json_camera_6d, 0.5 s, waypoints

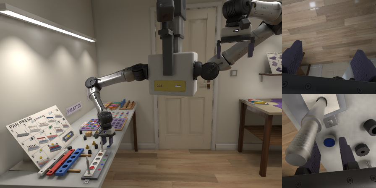R -223 325 1052, 5 98 19, -96 -1 27, 38. L 364 -152 613, 5 98 19, -90 -4 44, 94. Base. Camera 1333, -5 -98 -19
{"right": {"position": [-0.223, 0.325, 1.052], "rotation": [-0.268, 0.196, -0.943, -0.962, -0.008, 0.271], "gripper": 0.038}, "left": {"position": [0.364, -0.152, 0.613], "rotation": [-0.442, 0.193, -0.876, -0.896, -0.042, 0.442], "gripper": 0.094}, "base": [0.000, 0.000, 0.000]}

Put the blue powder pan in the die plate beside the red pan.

{"right": {"position": [-0.223, 0.349, 1.058], "rotation": [-0.268, 0.196, -0.943, -0.962, -0.008, 0.271], "gripper": 0.038}, "left": {"position": [0.364, -0.152, 0.613], "rotation": [-0.441, 0.193, -0.876, -0.896, -0.042, 0.442], "gripper": 0.094}, "base": [0.000, 0.000, 0.000]}
